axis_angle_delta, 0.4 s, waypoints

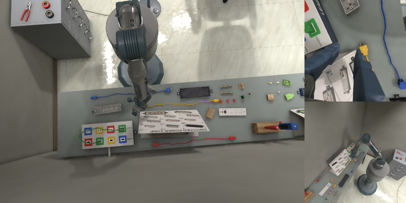R 515 -16 105, 10 -17 -98, -76 62 -18, 41. Base. Camera 652 56 1307, -14 2 -99, 11 99 1

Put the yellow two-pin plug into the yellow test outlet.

position: -2.0 3.5 -0.9; rotation: -0.66 0.46 0.59 27.6
